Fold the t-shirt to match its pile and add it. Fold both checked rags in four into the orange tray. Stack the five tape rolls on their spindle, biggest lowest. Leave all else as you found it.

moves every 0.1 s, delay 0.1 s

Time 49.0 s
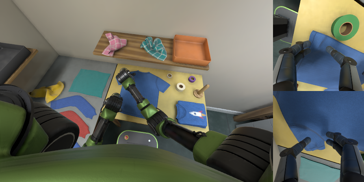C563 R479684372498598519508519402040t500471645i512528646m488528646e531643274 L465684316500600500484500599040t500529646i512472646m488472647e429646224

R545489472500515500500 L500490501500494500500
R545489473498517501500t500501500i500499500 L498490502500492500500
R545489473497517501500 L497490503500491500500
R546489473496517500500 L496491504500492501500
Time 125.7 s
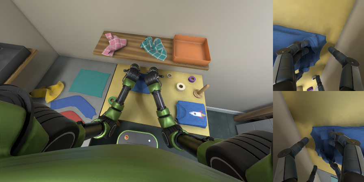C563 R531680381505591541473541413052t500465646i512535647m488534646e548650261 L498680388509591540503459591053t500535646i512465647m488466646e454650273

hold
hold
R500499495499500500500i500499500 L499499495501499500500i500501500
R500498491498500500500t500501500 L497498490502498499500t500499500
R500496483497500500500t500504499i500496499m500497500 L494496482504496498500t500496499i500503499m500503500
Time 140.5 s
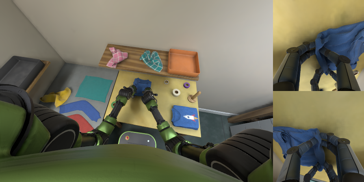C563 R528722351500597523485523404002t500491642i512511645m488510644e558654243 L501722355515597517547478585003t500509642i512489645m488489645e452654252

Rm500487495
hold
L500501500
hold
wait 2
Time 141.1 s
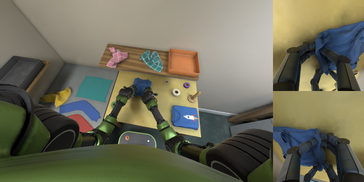C562 R528722351500597523485523404002t500491642i512510645m488510645e558654243 L501722356515597517547477585003t500509642i512489645m488489645e452654253

R500499497 L500499498500501500500
R500497495500501501500 L500497495500502499500
R499494491500502501500 L499494492499503499500
R499490488500502501500 L498491489499504499500
R498486484500502502500i500487494 L498487485499505500500i500514494
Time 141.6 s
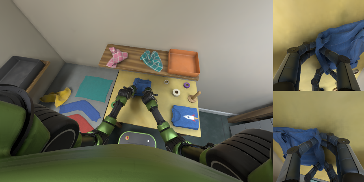C563 R528720348499597523483522404002t500491642i512510645m488510645e559654241 L500720353516597516549478584003t500509642i512489645m488490645e451654251

R498483482499502502500m500487494 L498484483499506500500
R498481480499503502500 L498483482498506500500
R498481480499502502500 L498482482498506500500
R498481480498502502500 L497481482498506500500
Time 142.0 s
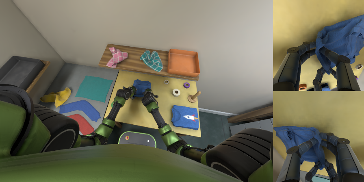C563 R528715343498597522480521404002t500491642i512510645m488510645e561654236 L500715348517598514554479581003t500509642i512489645m488490645e449654246

R497481480498501502500 L497481481497507500500
R497481480498501502500 L497481482497507500500
R498481479498501502500 L498481482497506500500
R498480480498501502500 L498480482497506501500m500513494
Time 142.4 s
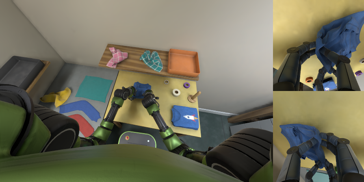C563 R527709337496598520479519404002t500491642i512510645m488510645e563654231 L499709342518598509560482578003t500509642i512489645m488490645e448654243

R498480480498501502500 L498480482498506501500
R497480481498501502500 L498479483498506501500
R497480481498501502500 L498480484498506500500
R498479482498501502500 L498479485497505500500
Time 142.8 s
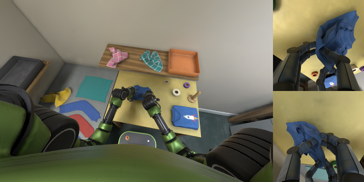C563 R526703331494598518477516404002t500491642i512510645m488510645e565654228 L498703337518598506565484574003t500509642i512489645m488490645e447653240

R498478482498501503500 L499479487497506501500
R498478483498502503500 L499478488497506501500
R498478483498504503500 L499477489498507501500
R498477485498505502500 L499476489498506501500
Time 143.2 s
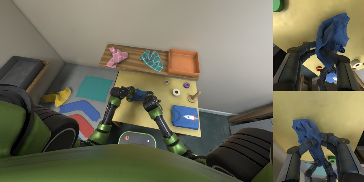C563 R525696326491598516475514404002t500491642i512510645m488510645e567653225 L498696333517599502570486570003t500509642i512489645m488490645e447653239

R498477485498505502500 L500476490498506501500
R498476485498505502500 L500476491498506502500
R498476485498505502500 L500476491498507502500
R498476486498505502500 L501476492498507502500
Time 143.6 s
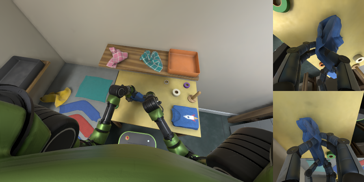C563 R524689321490598515469511406002t500491642i512510645m488510645e569653224 L497689330515599499575489566003t500509642i512489645m488490645e447653240

R498476486498505502500 L501475493498507501500t500485493
R498476486498505503500 L502475494498507501500
R498476486498506503500 L501476495497507501500
R498476486499508503500 L502476497498508502500i500515494
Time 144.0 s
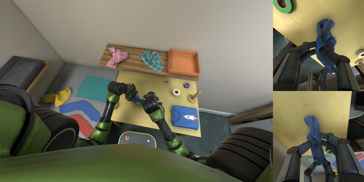C563 R524681317487598514463508407002t500491642i512510645m488510645e569653224 L498681328514599496580491560003t500509642i512488645m488490645e448654243

R497476487499510503500 L503477498498510502500
R497477487499512503500 L504477499498511502500
R496478487499514504500 L505478501498512502500
R495479487499514504500 L506479502498512502500
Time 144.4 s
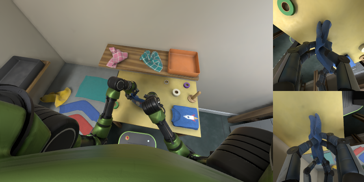C563 R522673313485598515450506414002t500491642i512510645m488510645e569653225 L499673328511599492587495549002t500509642i512489646m488490645e451654249

R494480488499515504500t500515493 L507480503498513502500m500514494
R493481488499515503500 L508480503498513502500
R493481489499515503500 L508481504498512502500
R493483490499513503500i500486494 L508482504498511502500
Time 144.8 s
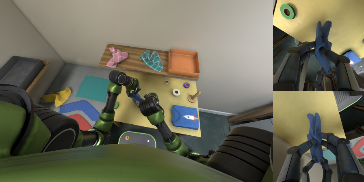C563 R521668310484597517438503422002t500491642i512510645m488510645e568654228 L501668329507599489592497538002t500509642i512488646m488490645e454654258

R494486491499511503500 L507485505499510502500t500485492
R495489493499509502500 L506488504499508501500
R496492494499507502500 L505492503499506501500
Rt500516492
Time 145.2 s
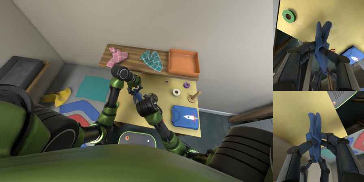C563 R519664307483597517429501429002t500491642i512510645m488510645e566654231 L503664331505599487596499529002t500509642i512488646m488490645e457653264

R499497498
Lt500485493
R500499499m500486494 L500499499
hold
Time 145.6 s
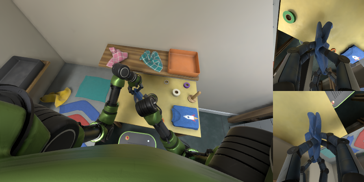C563 R519663307483597517428500430001t500491642i512510645m488510645e566654231 L504663331504599487596500528002t500509642i512488646m488490645e457653266

hold
hold
hold
hold
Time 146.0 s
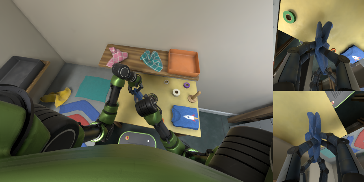C563 R519663307483597517428500430001t500491642i512510645m488510645e566654231 L504663331504599487596500528002t500509642i512488646m488490645e457653266

hold
B500500498
B501498488
B502496473
B502494458
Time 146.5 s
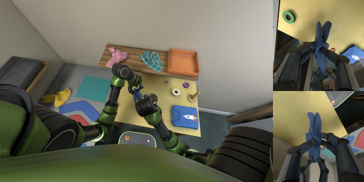C563 R520663307484597518427500432001t500491642i512510645m488510645e567654230 L506663331504599487596500526002t500509642i512488646m488490645e459653267

B502492445
B503490435
B504489429
B504489428
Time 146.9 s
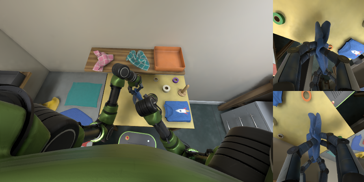C563 R517664309484597518425500433001t500491642i512510645m488510645e561655230 L503664334504599486597500524002t500508642i512488646m488490645e455654272

B504489430
B503490436
B502492445
B502494458
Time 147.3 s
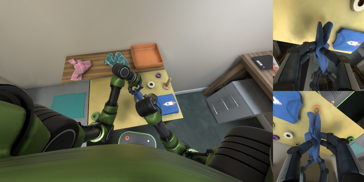C562 R518665308484597518425500433001t500491642i512510645m488510645e562656229 L504665333503599486597500524002t500508642i512488646m488490645e456655270

B502496474
hold
hold
hold
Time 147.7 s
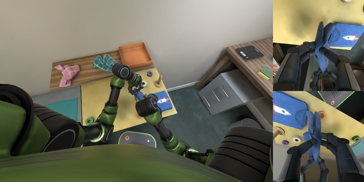C562 R516663310483597517429500429001t500491642i512510645m488510645e563654235 L500663334504599487596500529002t500508642i512489646m488490645e454653268

L499499499
hold
hold
hold
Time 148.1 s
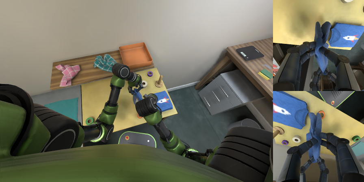C562 R516663310483597517429500429001t500491642i512510645m488510645e564654235 L501663334504599487596500529002t500508642i512489646m488490645e455653268

R500503499e500503500 L500503499e500503500
R500510499e500511500 L500510499e500511500
R500519499e500519500 L499519499e500519500
R500524499e499525501 L500524499e500525501
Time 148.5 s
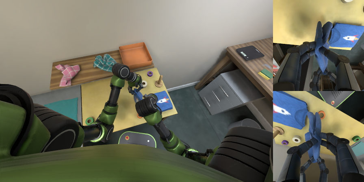C562 R516665310483597517429500429001t500491642i512510645m488510645e564656235 L501665334504599487596500529002t500508642i512489646m488490645e455655267

R500522499e499524501 L500522499e500524501
R500515499e499517501 L500515499e500516501
hold
hold
